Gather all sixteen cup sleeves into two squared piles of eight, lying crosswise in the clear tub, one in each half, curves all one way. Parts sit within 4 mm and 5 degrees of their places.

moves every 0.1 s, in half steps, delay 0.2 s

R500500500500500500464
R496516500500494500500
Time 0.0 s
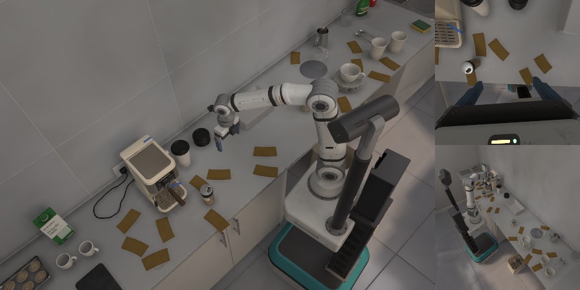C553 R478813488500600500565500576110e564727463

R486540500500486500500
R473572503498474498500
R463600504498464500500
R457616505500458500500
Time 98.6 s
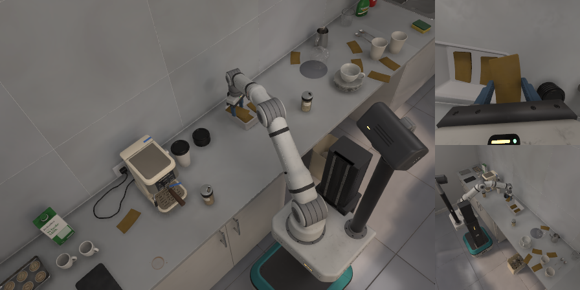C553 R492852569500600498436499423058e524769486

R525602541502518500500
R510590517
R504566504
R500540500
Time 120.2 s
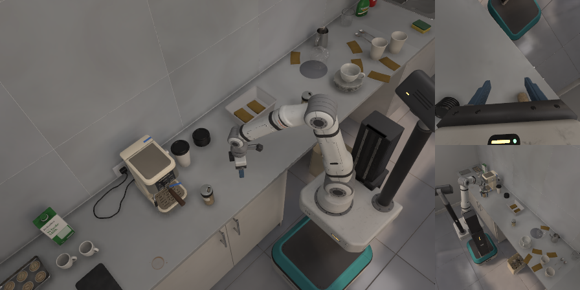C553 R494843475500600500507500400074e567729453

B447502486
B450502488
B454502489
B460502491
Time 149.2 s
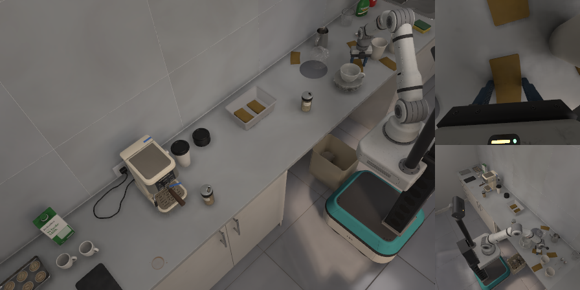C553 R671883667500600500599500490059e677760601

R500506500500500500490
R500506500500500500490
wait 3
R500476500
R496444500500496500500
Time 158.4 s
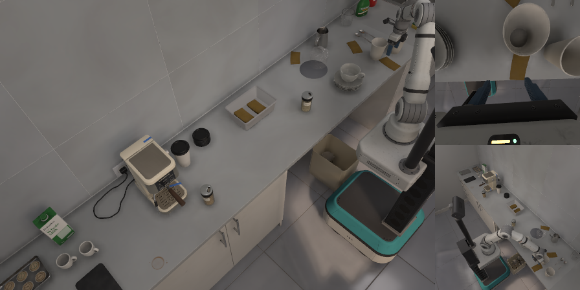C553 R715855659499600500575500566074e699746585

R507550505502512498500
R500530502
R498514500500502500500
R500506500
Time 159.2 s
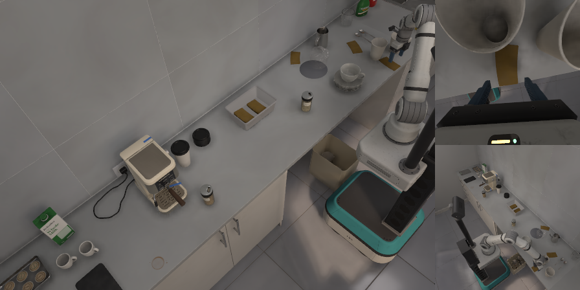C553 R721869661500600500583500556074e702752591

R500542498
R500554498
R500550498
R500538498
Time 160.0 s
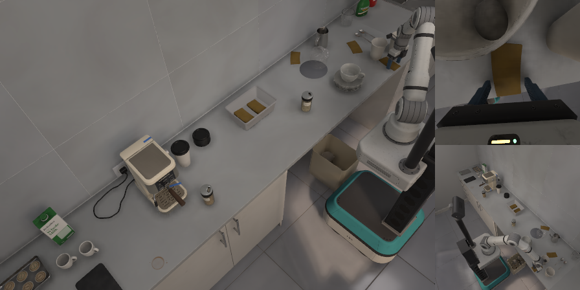C553 R721883661500600500583500556072e704758597

R498504500500498500460
R500504500500500500490
R500504500500500500490
R500504500500500500490
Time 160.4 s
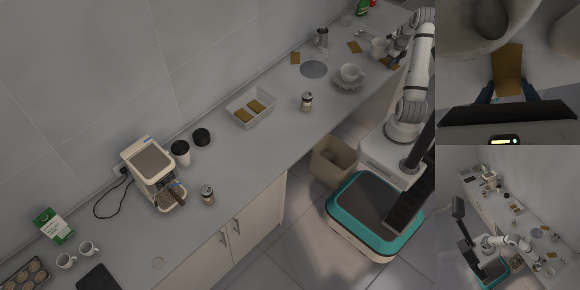C553 R720883661500600500583500556058e704758597

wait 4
R508486485
R516466468
R523448456
R525438455
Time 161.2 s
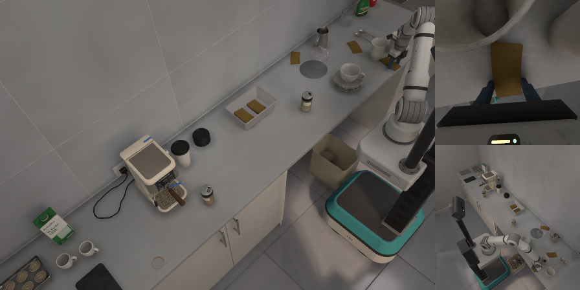C553 R722880658500600501583500556058e704755594

R516424470
R498410482
R467412474
R436426458
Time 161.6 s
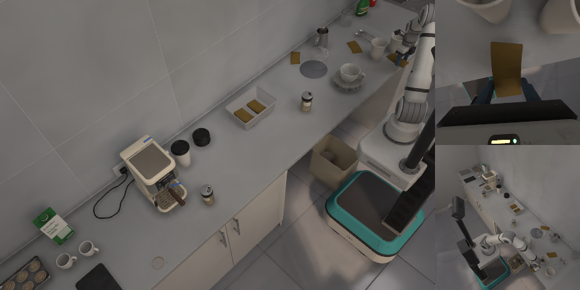C553 R725864651500600501583499556058e704745583

R409444449
R393460451
R384474456
R378482460
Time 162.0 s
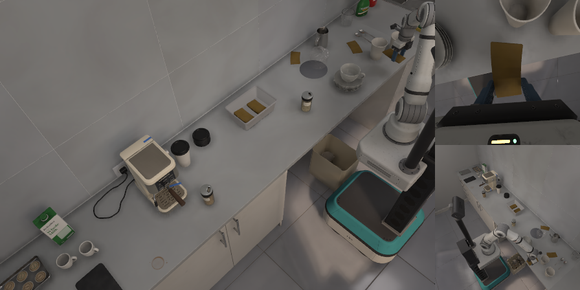C553 R708851641501600501583499556058e694735569

R376488461
R375490463
R375492465498498502500
R375494467
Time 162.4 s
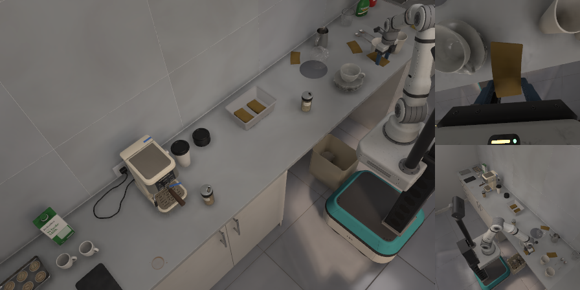C553 R682848633501600501583499556058e684731560

R373496469500498502500
R373496469
R373496469500498502500
R373496469
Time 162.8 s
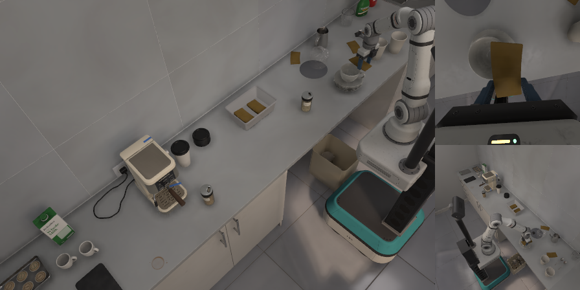C553 R656847626501600501582499557058e676730556

R373498471
R373498471
R373500471500498502500
R371500471
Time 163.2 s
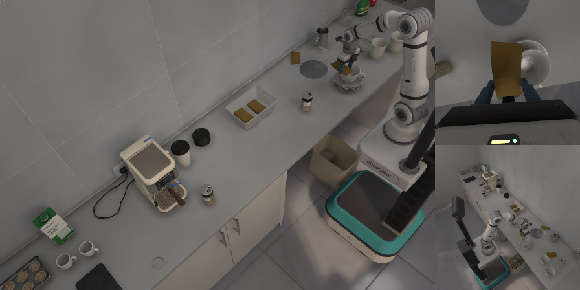C553 R630846619501600501582499557058e667731555

R371502471
R371502471
R373502471498498500500
R370504473
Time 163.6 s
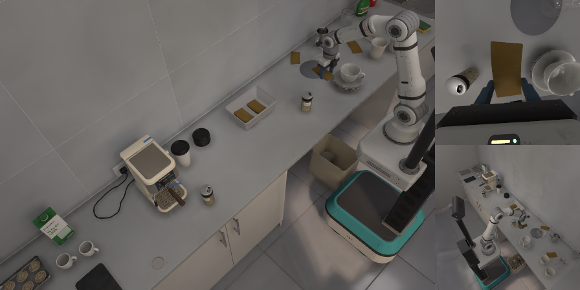C553 R603846612500600501581499558058e655734556

R370506473500498502500
R370508473
R372508473
R372512475
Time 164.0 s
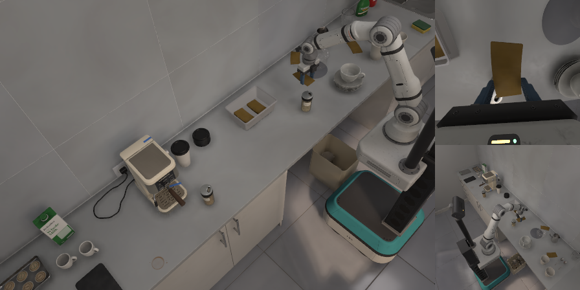C553 R577847606501600500581499559058e641741557

R372514475
R372516475500498502500
R372522475500496502500
R376530475500494500500
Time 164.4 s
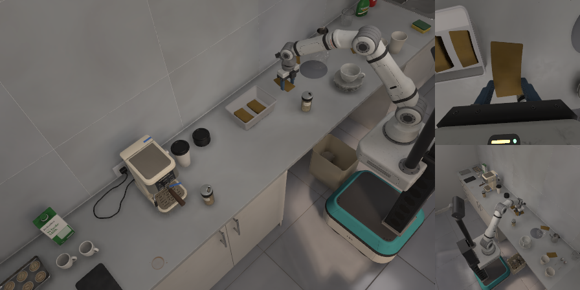C553 R550849600501600500580500560058e624753558

R382546474500492500500
R394562474500490502500
R424584477500488502500
R456596483500486502500
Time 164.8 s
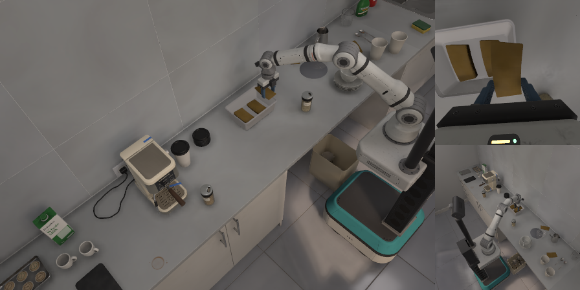C553 R526858594501600500577499564058e607772558

R481584490
R494560497
R500536500
R502522500
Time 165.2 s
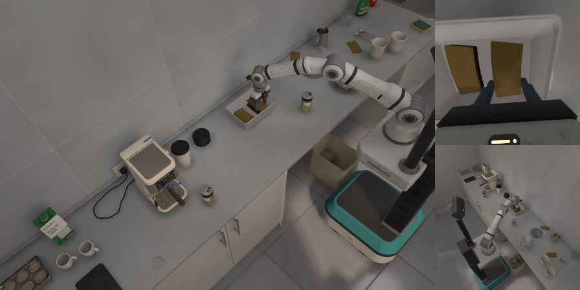C553 R520875591500600500573500569058e600784559

R500510500
hold
hold
hold
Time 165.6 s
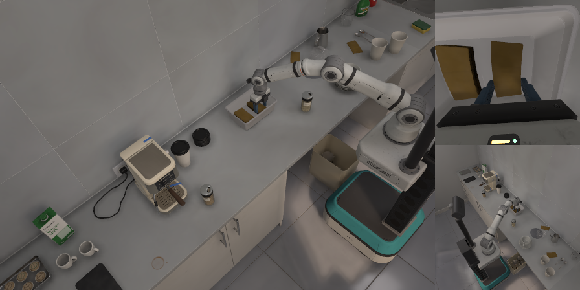C553 R520878592500600500573500568058e600785559

R500500500500500500510
R500500500500500500507
hold
hold
R502484500502500500509
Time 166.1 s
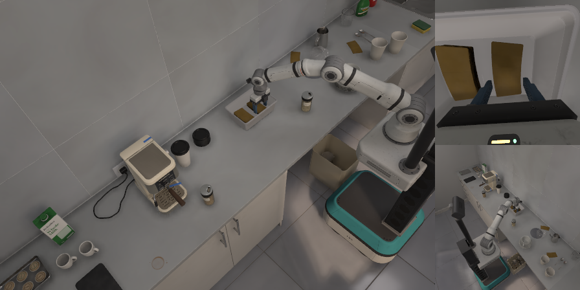C553 R520878592500600500573500568065e600785559

R502458500
R506430501
R513408506500502500500
R536408518500504500500
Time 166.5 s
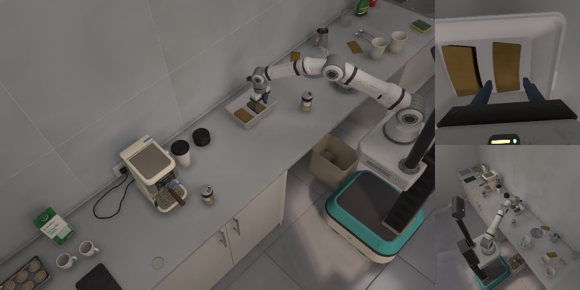C553 R520870592500600501573500568074e602781558

R566426536500506500500
R593450551500508500500
R606470561498508500500
R611484563500506500500
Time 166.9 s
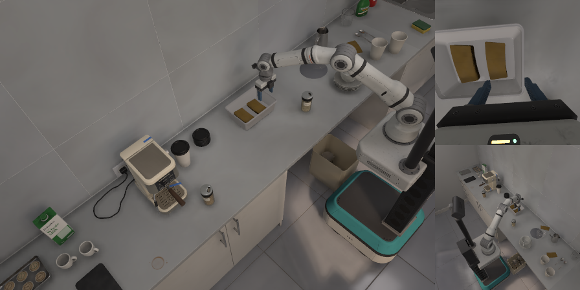C553 R533855599500600501576500565074e612766560

R613492566500506500500
R613496566500508498500
R611500567500508498500
R611504567500506498500
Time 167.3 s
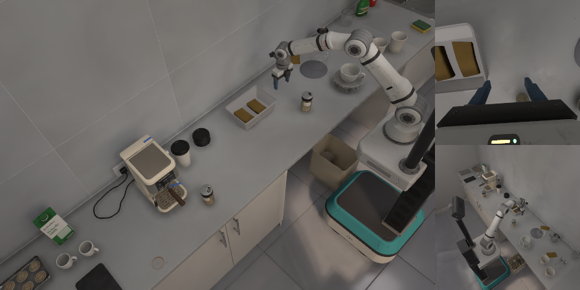C553 R556852613499600500579500561074e626755565

R611504565500506500500
R613506566500506500500
R613506566500508498500
R611506567500508498500
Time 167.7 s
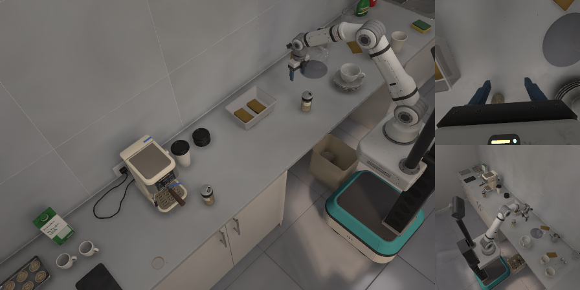C553 R580854627499600500582501558074e638749570

R611508567500506500500
R611508569500506500500
R611508569500508498500
R609510569500508498500
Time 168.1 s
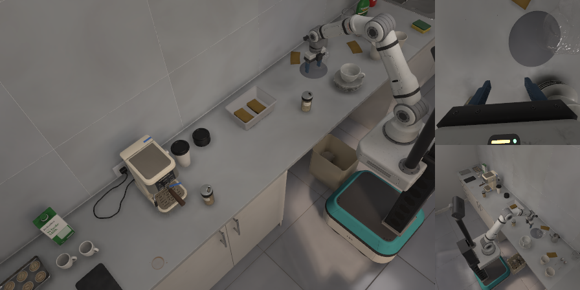C553 R603855642499600500584501554074e648748577

R608510571502508498500
R608512575502510500500
R606512575500510500500
R604514579500512498500
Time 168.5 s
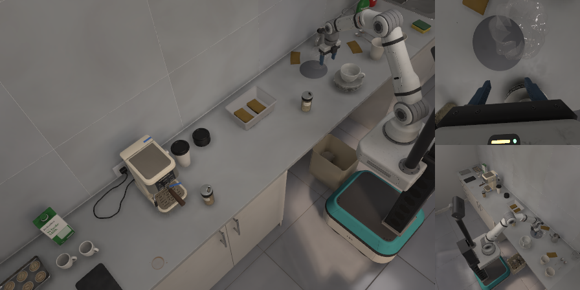C553 R626857657499600500588500548074e658750585

R599516582500512498500
R595518586500514500500
R592518589502516500500
R590520593502518498500
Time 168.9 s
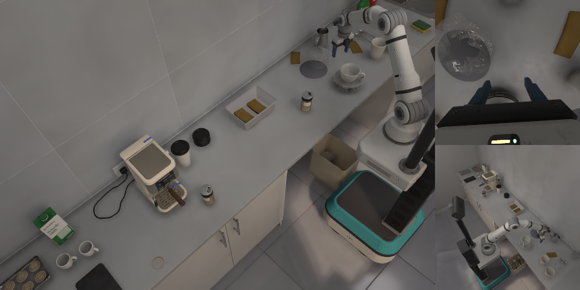C553 R647861675500600500592501540074e667757596

R585520597502518498500
R581522596500520500500
R578524594500520500500
R567522580502516500500
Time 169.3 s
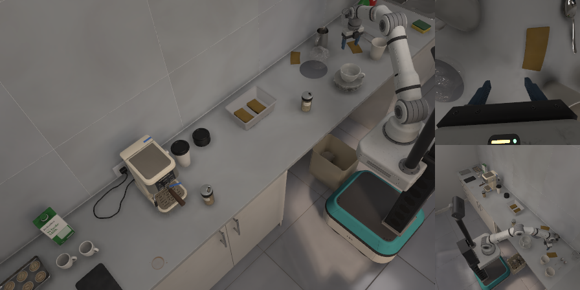C553 R665865695500600500596500527074e675772609

R549516562502512498500
R530508540502508498500
R516506522502504500500
R509502511500502500500
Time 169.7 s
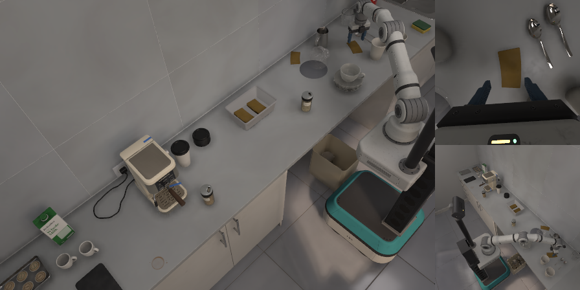C553 R676869709500600500598500518074e680789618

R504500504500502500500
hold
hold
hold
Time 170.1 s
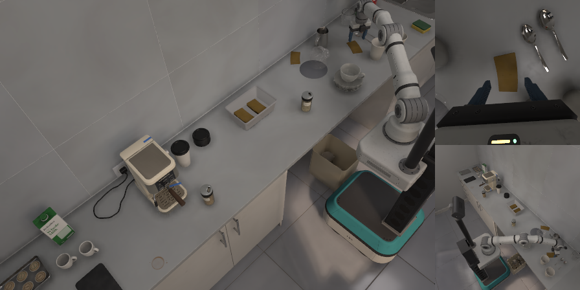C553 R677869710500600500599500517074e681792619

R500522498
R500544498
R502554498
R502548500
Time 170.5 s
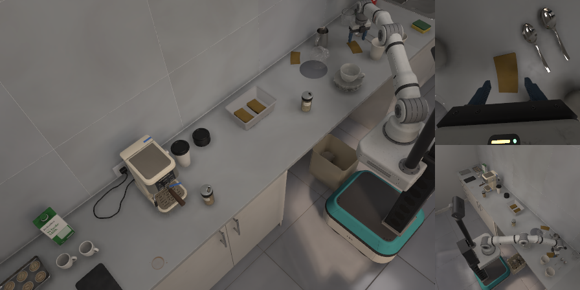C553 R677873710500600500599500517074e681794619

R500536498
R500526500500498500460
R500516500500498500460
R500510500500500500460
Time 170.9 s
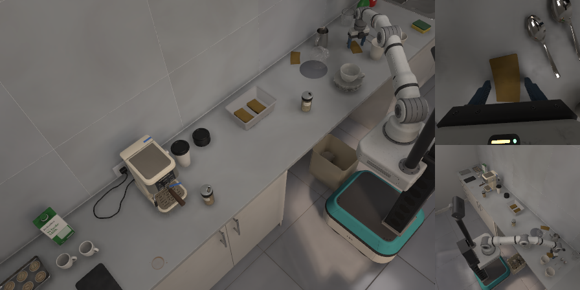C553 R677882710500600500599500517073e681797621

R500504500500500500460
R500504500500500500490
R500504500500500500490
R500504500500500500490
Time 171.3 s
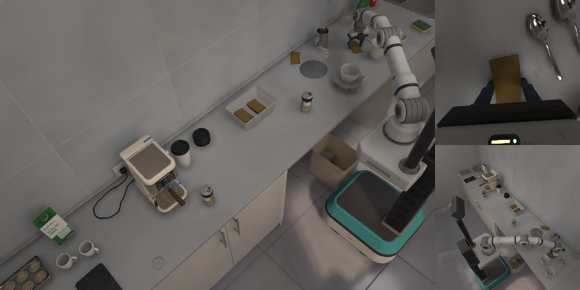C553 R677883710500600500599500517058e681798621

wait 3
R500474500
R498444498500498500500
R484414486500486500500
R461406471500474500500
R435410456500458500500
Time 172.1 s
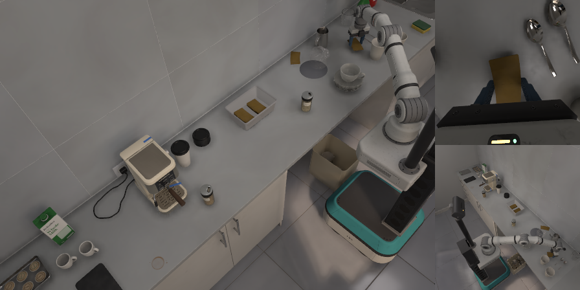C553 R676873709500600500598500521058e680791619

R416424442498446500500
R405438435498438500500
R401450432500436500500
R397464430500432500500
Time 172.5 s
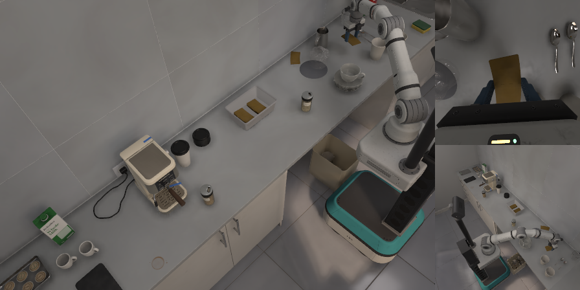C553 R660856698500600501584499555058e673773609

R396472427498430502500
R394484427498430502500
R394492427500430500500
R394498425500430500500
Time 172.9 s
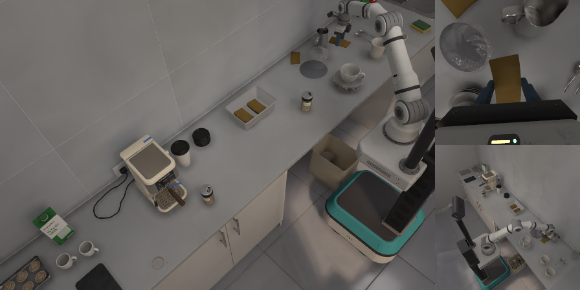C553 R638850682500600500547500589058e663761598

R394502427500430500500
R394502427498430502500
R392502427498430502500
R392500427500430502500
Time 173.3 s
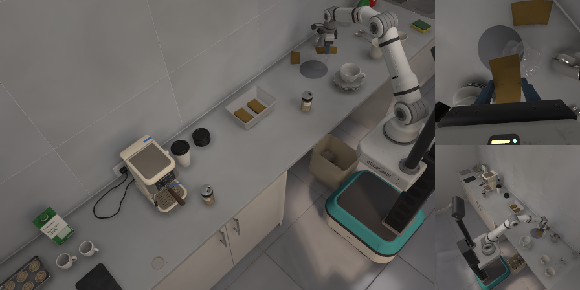C553 R615851667500600500496500600058e653756590

R394500427500428500500
R394498425500428500500
R394498425500430502500
R394496427500430502500
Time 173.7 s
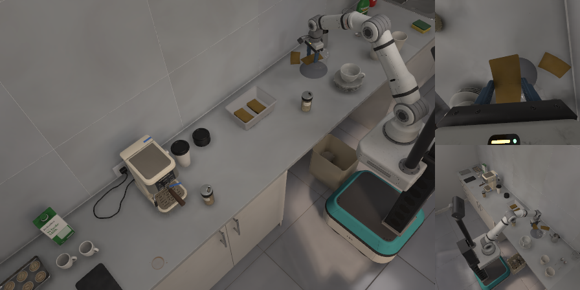C553 R593851651500600500447500585058e643754582

R394496427500428500500
R394496427498428500500
R394496427498430502500
R394496427500430502500
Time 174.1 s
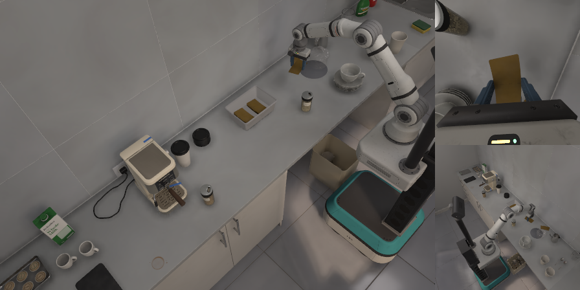C553 R570850635500600500411500546058e632756575

R394498425500428502500
R392500425500428502500
R394504427500430500500
R394512427500432500500
